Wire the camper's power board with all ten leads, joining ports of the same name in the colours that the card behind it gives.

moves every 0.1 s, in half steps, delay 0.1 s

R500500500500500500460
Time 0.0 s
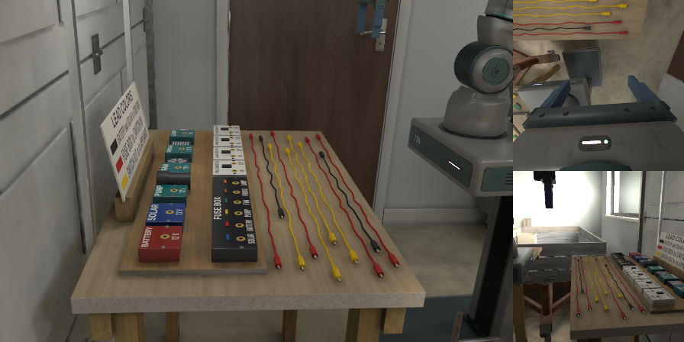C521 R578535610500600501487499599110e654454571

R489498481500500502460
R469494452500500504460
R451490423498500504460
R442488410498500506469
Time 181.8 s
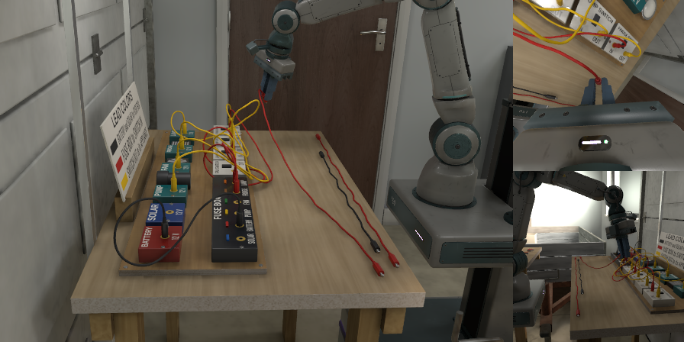C521 R509579606480595525441467574011e604504571

R456498467477522522500
R456500467475522522500
R456504467475522522500
R458510467475522522500
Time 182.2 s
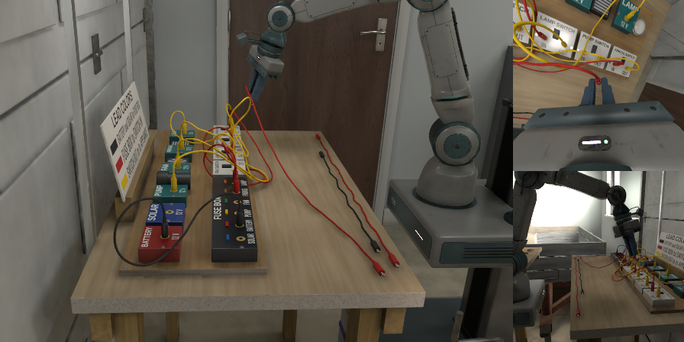C521 R500579599468594513458474587011e601505572

R460516469475522522500
R464528474475522522500
R471538480477522520500
R479546487477522520500
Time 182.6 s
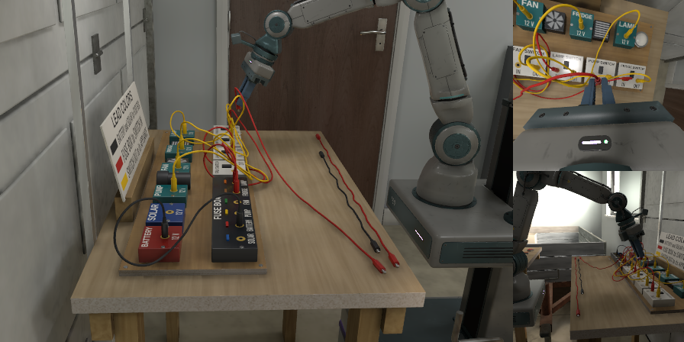C521 R491582593455589503476485596011e599505573

R488554495477522520500
R498562500483516515500
R502564502491510509500
R502542500
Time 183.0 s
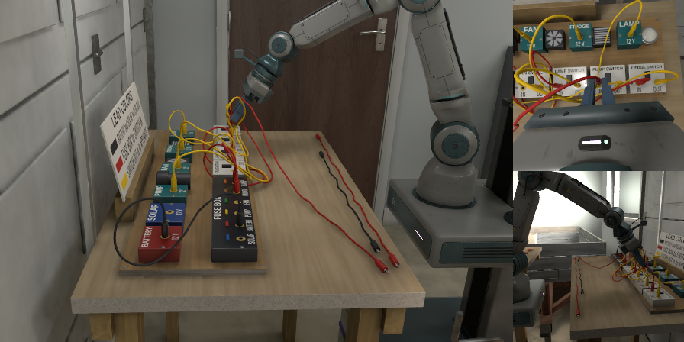C521 R488593591444583497492497600011e597506575

R500516500
R500502500
hold
R500502500
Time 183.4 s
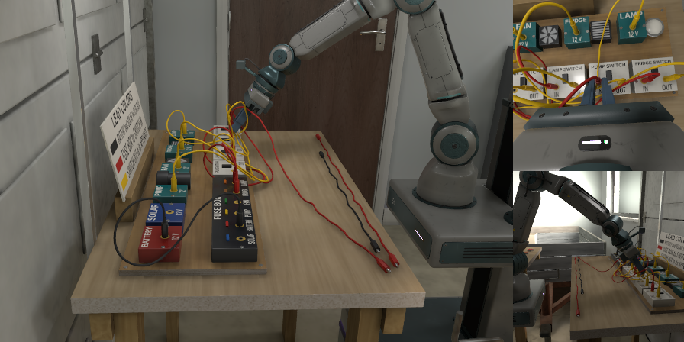C521 R488599591442582497493499600011e596507577

R500512500
R500522498
R500524498
R500518500
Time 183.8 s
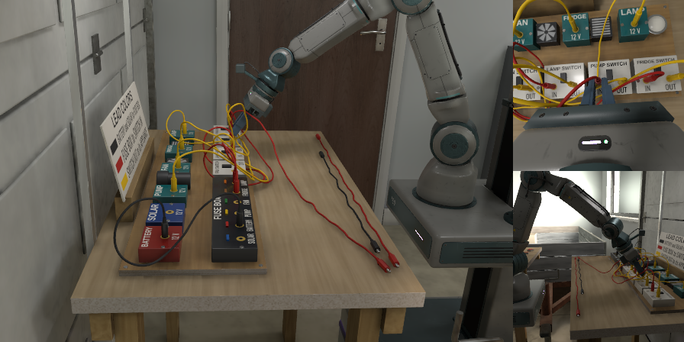C521 R488602591442582497493499600011e595508577

R500516500
R500514500
R500512500
hold
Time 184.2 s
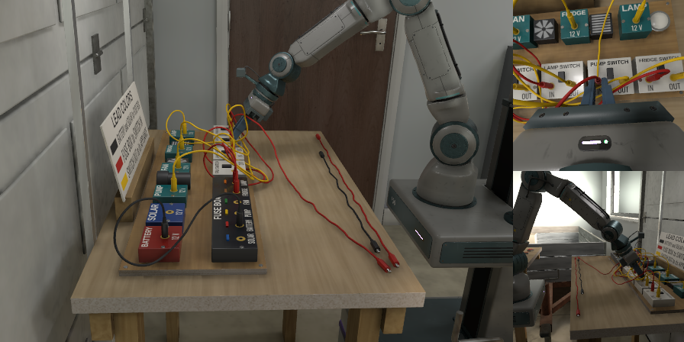C521 R488604591442581497493499600011e594508578

R500510500
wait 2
R500516500
R500522500
R500526500
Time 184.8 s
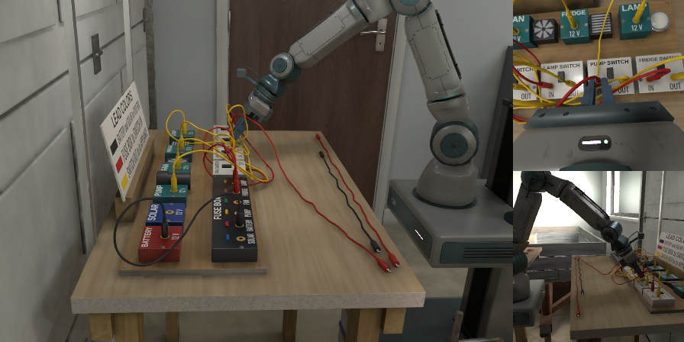C521 R488604591441581497493499600011e593508578

R500530500
hold
hold
hold
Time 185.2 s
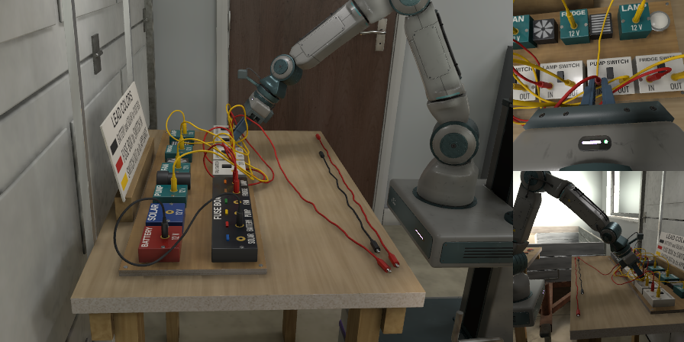C521 R488605591440580497493498600011e593508579

R500532500
R500534500
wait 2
R500534498
R500538498
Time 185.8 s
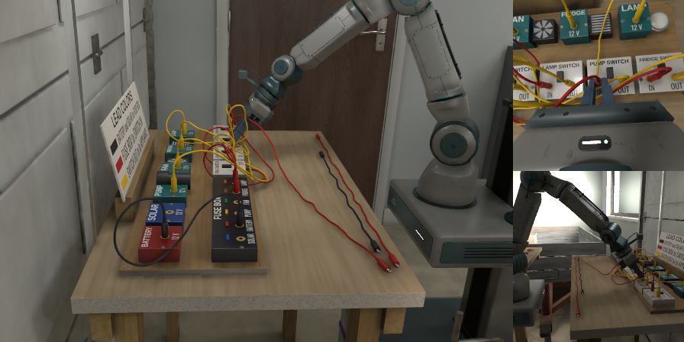C521 R488605591440580497493499600011e593508580

hold
hold
hold
R500516498
R500502498
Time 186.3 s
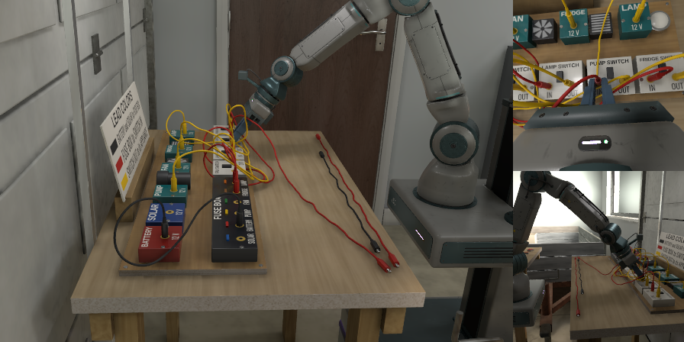C521 R488605591439580497493498600011e593509580

R500498498
hold
hold
R500498500500500500511
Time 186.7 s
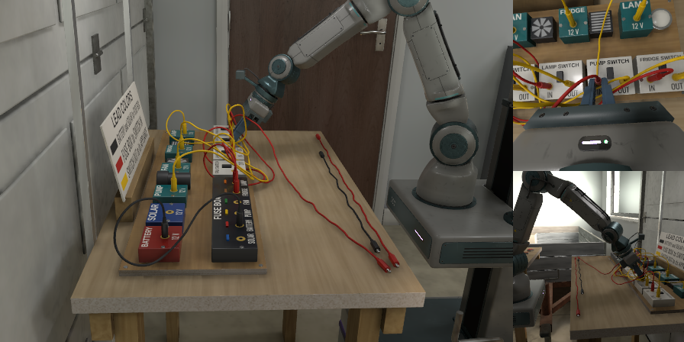C521 R488605591442582497493499600011e593509578

hold
hold
hold
R500502500
hold
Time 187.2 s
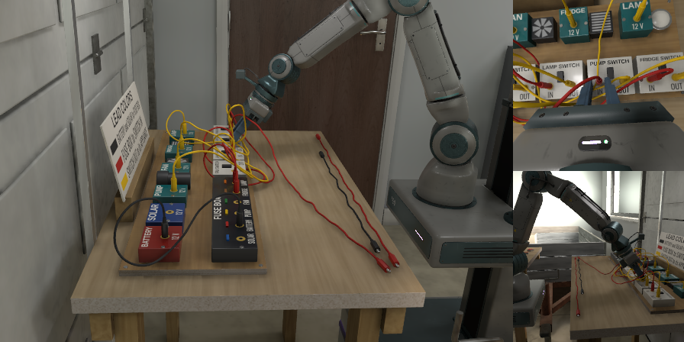C521 R488605591442582497493499600022e593508578

hold
hold
R504500500498500500500
R506500502498498500478
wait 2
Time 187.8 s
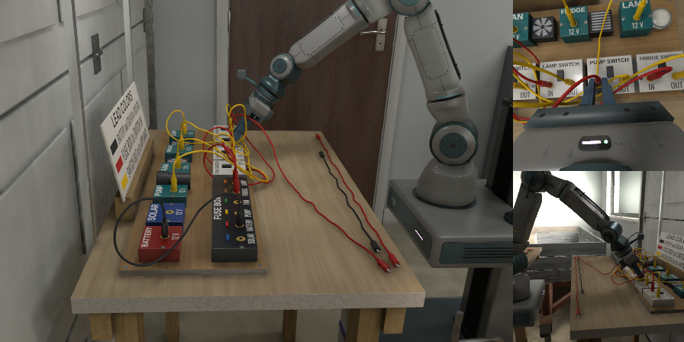C521 R488605591442581496492499600011e594508579

hold
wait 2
R502494500
R502488500
R502482500
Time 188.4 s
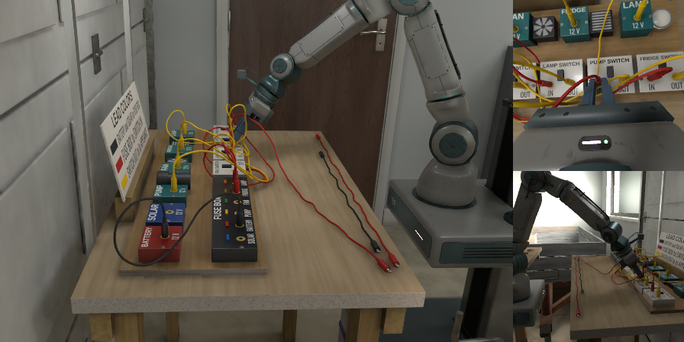C521 R488605591442582496492499600011e594508579

R502476500
R502476500
hold
R502498506
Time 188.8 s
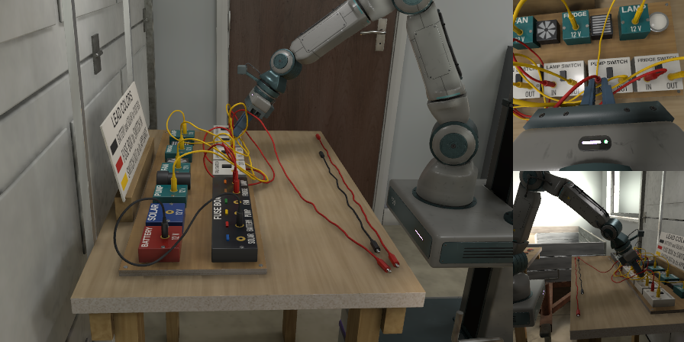C521 R489601591442582496492499600011e595507578

R507500512
R509502515
R509504515
R507504510
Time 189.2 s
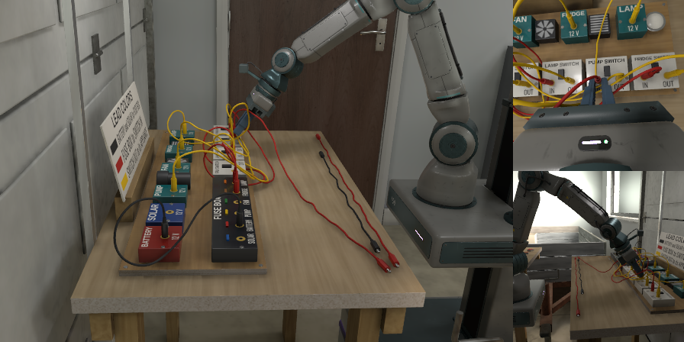C521 R490601593442582496492499600011e596507579

hold
hold
hold
R500502500
R500504500
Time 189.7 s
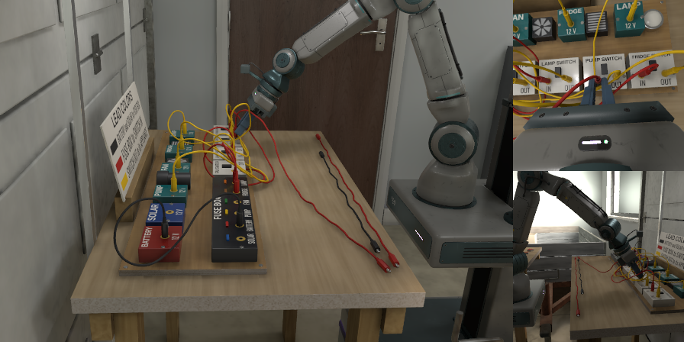C521 R491602594442582496492499600011e596507580

R498504498
R496504494
R491502491
R491502489
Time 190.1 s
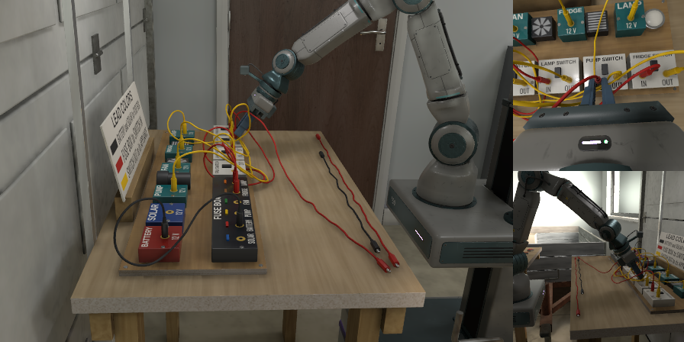C521 R490603593442582496492499600011e596507580

R493500488
R495500490
hold
hold
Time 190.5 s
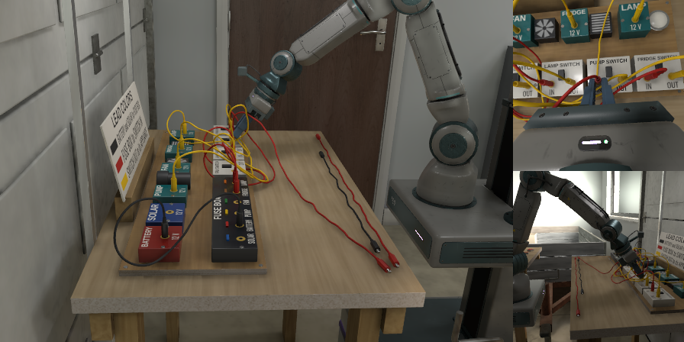C521 R489603591442582496492499600011e595508579

R498504500
R498508500
R500512500
R500514500
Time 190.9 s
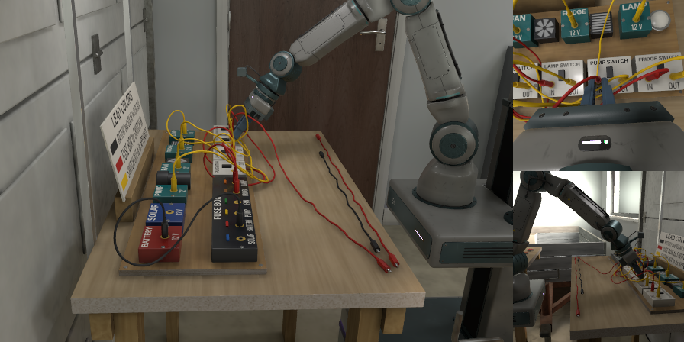C521 R489604591442582496492499600011e594508579

R500514500
hold
hold
R500508500500512496500
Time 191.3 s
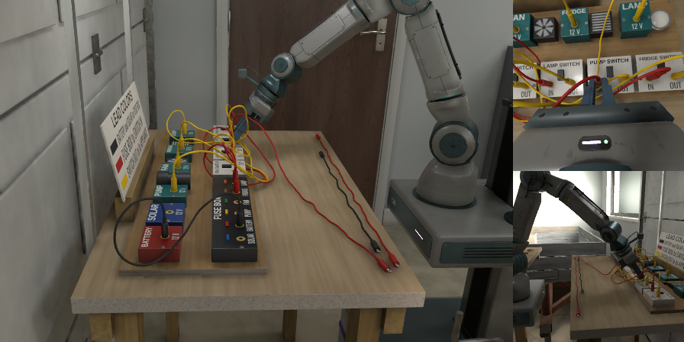C521 R489604591441581496492499600011e594508579

R500504500500524496500
R500504500500534498500
R500504500500538500500
R500504500500538498500
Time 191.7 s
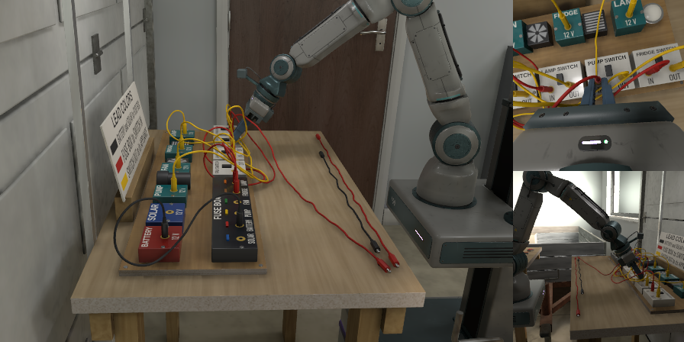C521 R489604591442582503503499600011e593508573

R500502500500536498500
R500502500498524500500
hold
hold
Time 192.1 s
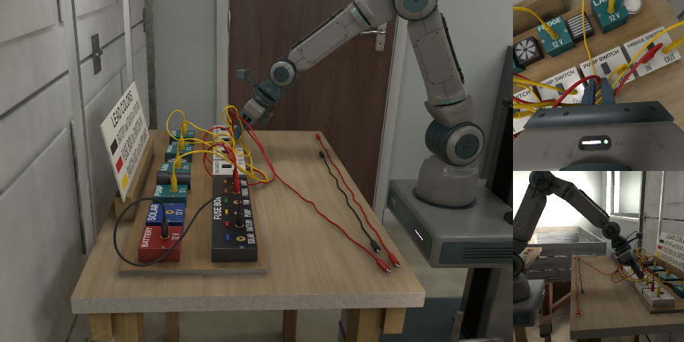C521 R489604590445582518530499595011e591508560

hold
hold
R500502502502500498510
R500502502502500498507
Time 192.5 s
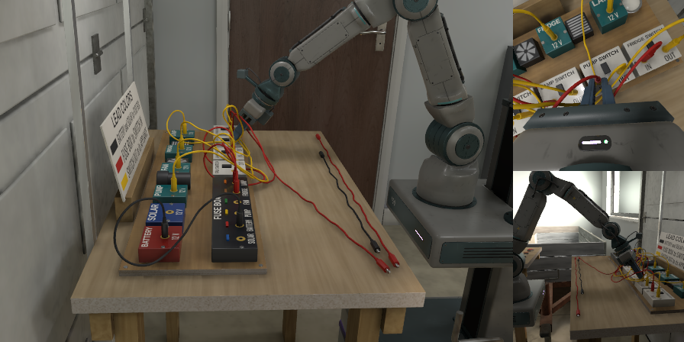C521 R489604590445582517530501595011e591508561

hold
R500500500
R500494500
R500484500
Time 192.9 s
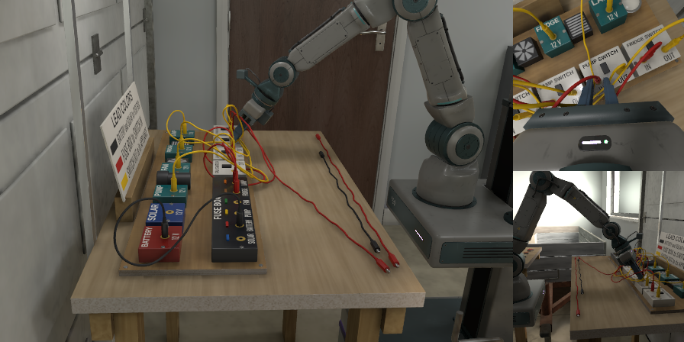C521 R489605591445582518530500595018e591509560

R500478500
hold
hold
hold
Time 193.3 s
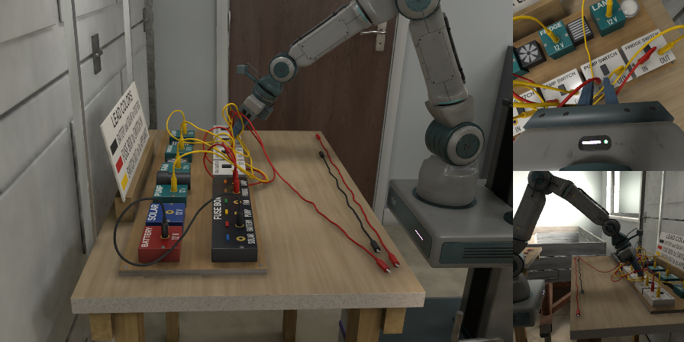C521 R489601591445582518530499595018e593508560

hold
R500502498
R498506498500500500482
hold
hold
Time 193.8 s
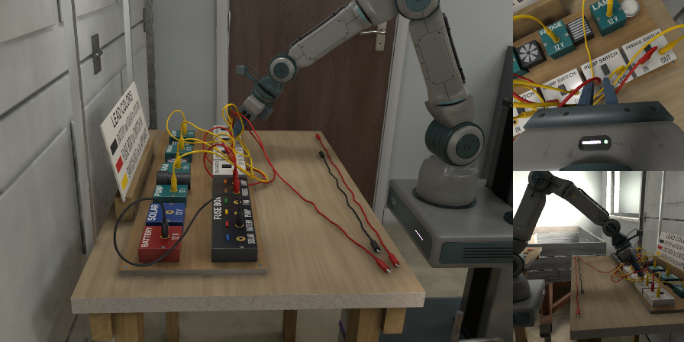C521 R488602590445582518530499595011e592508560

hold
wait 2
R500512500
R500522500
R500528500
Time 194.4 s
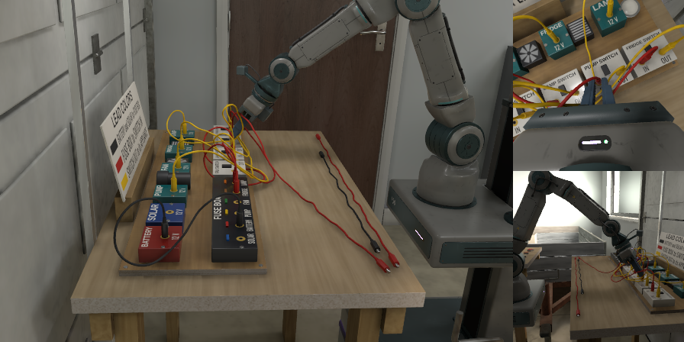C521 R488602590445581518530500595011e592508560

R500532500
hold
R502524500
hold
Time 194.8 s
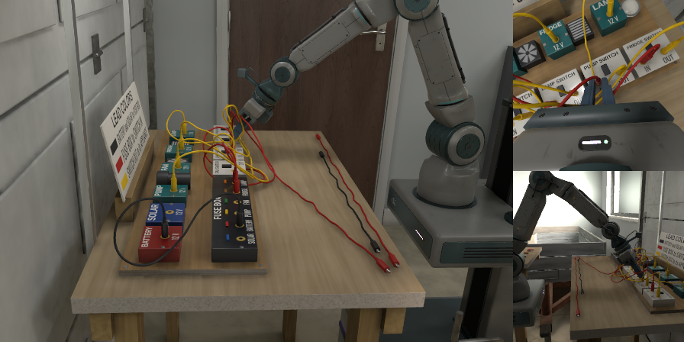C521 R488603590443580518530500595011e591508560

R502522500498500494500
hold
hold
R502512500
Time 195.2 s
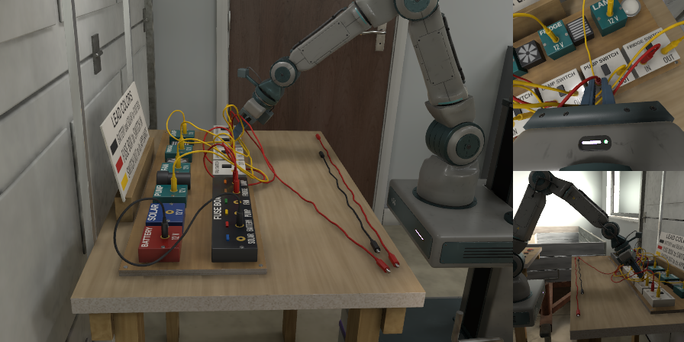C521 R488604590443580518530500595011e591508560

R502502500
R502500500
hold
hold
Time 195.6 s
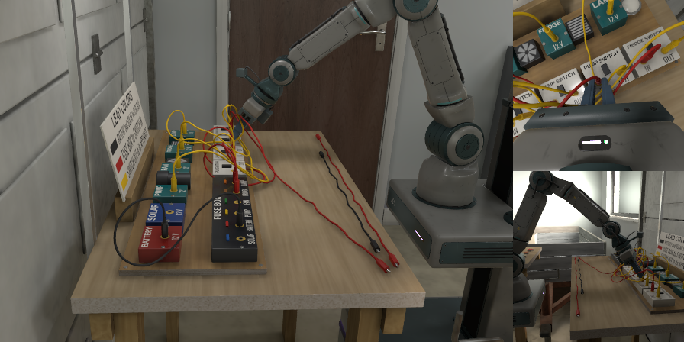C521 R488604590445582518530500595011e591508560

R502500500500500500511
hold
hold
hold
hold
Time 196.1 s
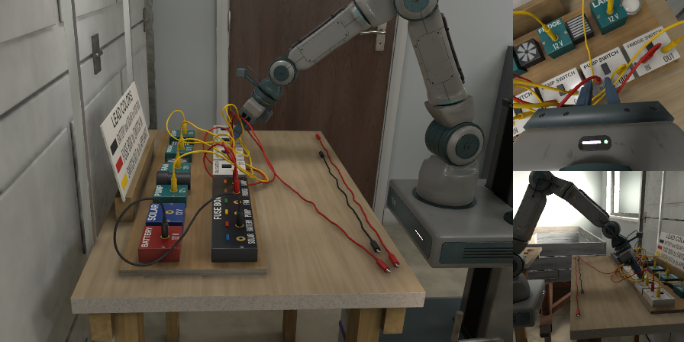C521 R488604590445582517530500595022e592508560

hold
R517472491
R539444479498502498500
R554422462489506491500
R555424448481512479500
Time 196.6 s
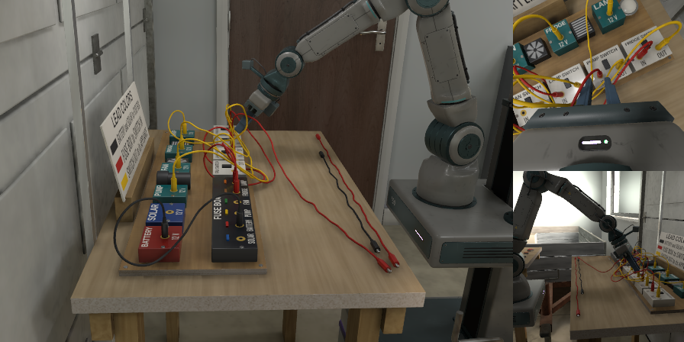C521 R494596588446583517531501595022e598506560

R556430434476516473500
R557442418476516473500
R556460406474516474500
R553478396474516474500
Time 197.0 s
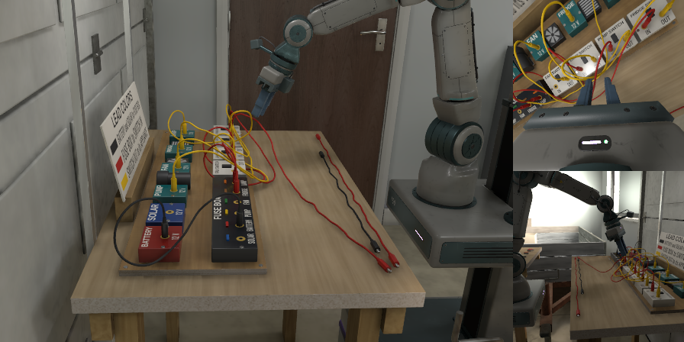C521 R505582573462592507542510590022e610502561

R551492390474516474500
R549500389474516474500
R547504389474514474500
R547506389474514474500
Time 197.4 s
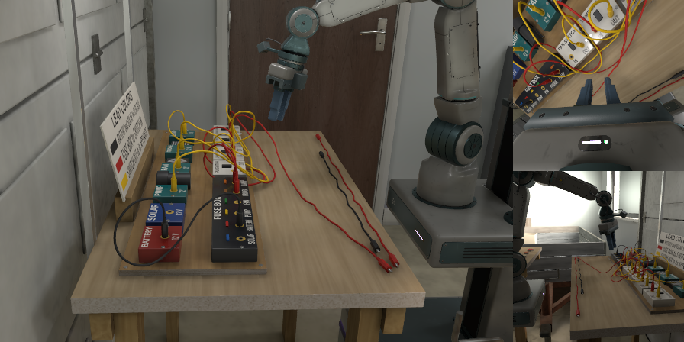C521 R516581551480598493555517582022e612502560

R549506389474516474500
R549506391474516474500
R547506391474516474500
R547506391472516474500
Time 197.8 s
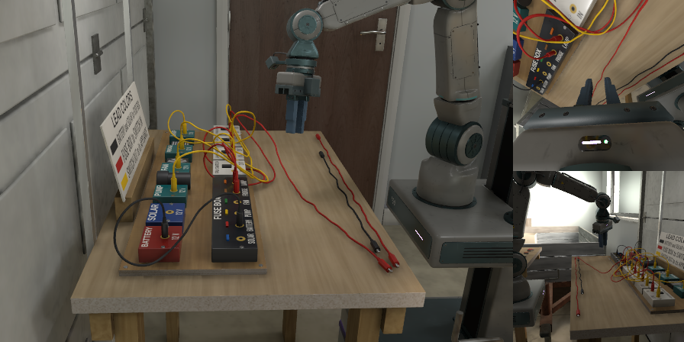C521 R526582528496597477567520572022e611502557

R547506391472516474500
R547504391474514474500
R547504391474514474500
R545506393474516476500
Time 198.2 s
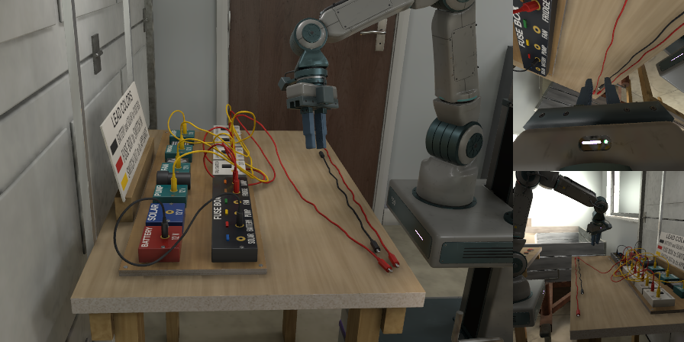C521 R535583505510590459578519560022e609503553

R545514393474516476500
R545522395474516474500
R544536401474516474500
R542546407474516476500
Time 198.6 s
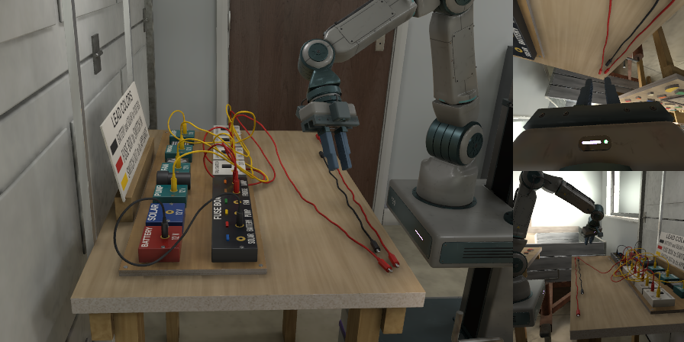C521 R545587482520578441587513547022e606504549

R539560415476516477500e469518460
R535570424476516477500e463524454
R532574434479514479500
R527568448483510485500
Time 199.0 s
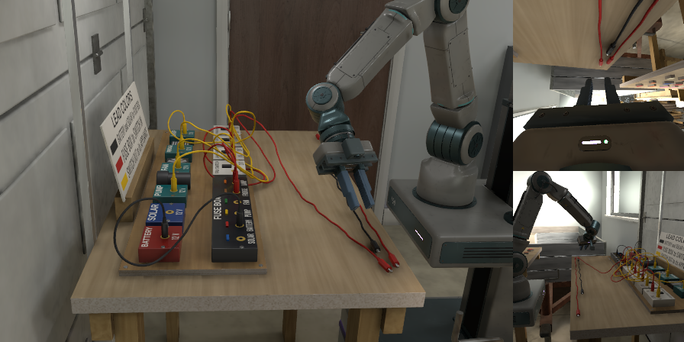C521 R553600464525563426593505536022e600508541

R516542471491506493500
R505516490
hold
hold
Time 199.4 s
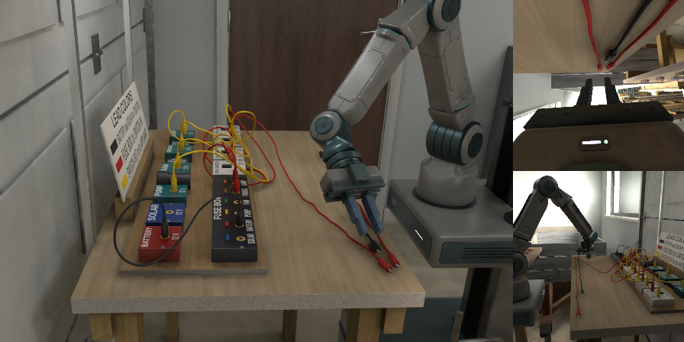C521 R556607459526557422595502533022e594512536

R508512473500502498500
R515524451500506498500
R517532447
R512532463500504500500
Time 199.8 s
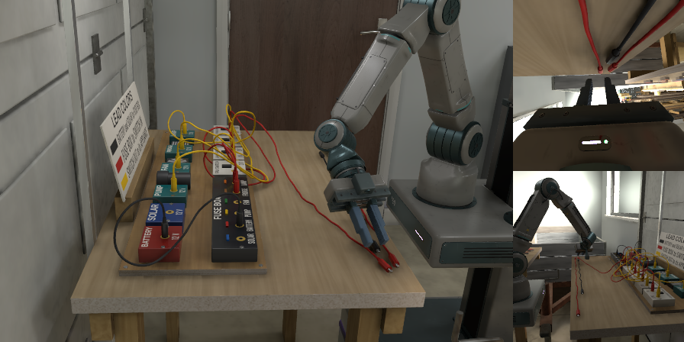C521 R557610452524557421595501530022e593513533

R507530478
R503528488
R500518496
hold
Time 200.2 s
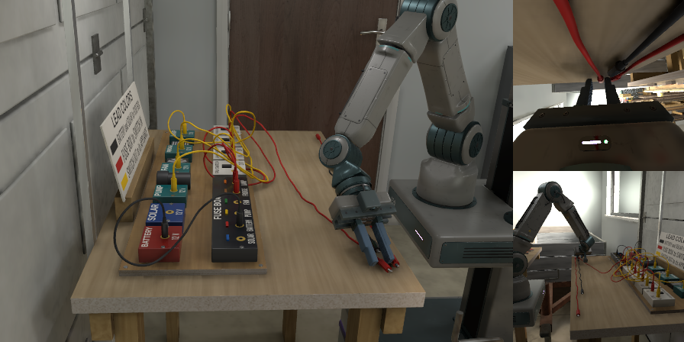C521 R559616448524557421596501529022e591517529

R500502500
R500502500500500500478
hold
hold
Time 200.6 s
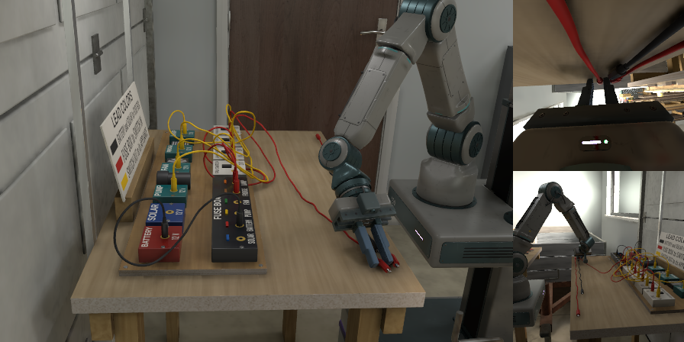C521 R559617448524557421596501529011e590517529

hold
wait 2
R492474503505496508500
R486446505509490515500
R479430509513484521500
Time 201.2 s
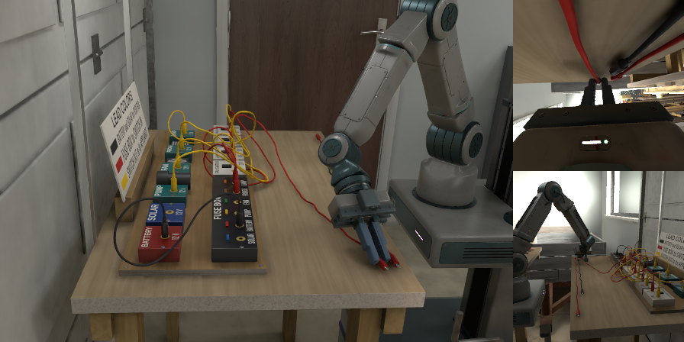C521 R557613448523559423595504531011e591516529

R471434514518480525500
R463438516520480527500
R463438516518480527500
R461442517518480527500
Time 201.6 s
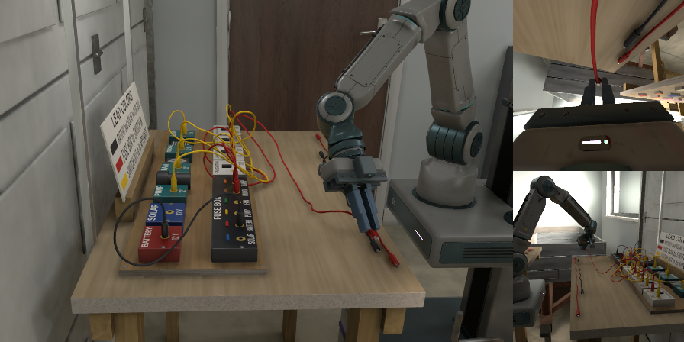C521 R551600451521572434588515545011e598511533

R459446519520478527500
R455450521520478529500
R453452521518480529500
R451458523518480527500
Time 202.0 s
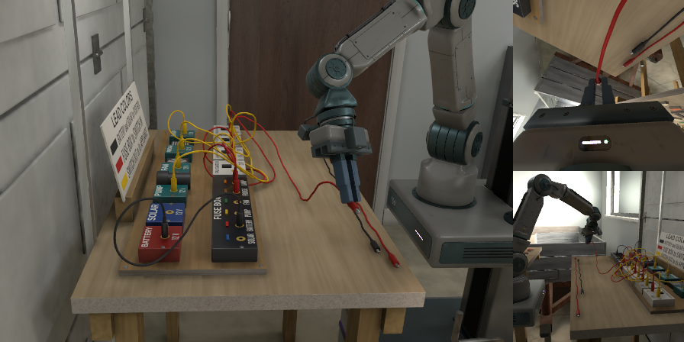C521 R542589455514584448576525560011e601510534

R448464525520480527500
R446472528520480527500
R446478526518478527500
R444484528518478527500e495508482
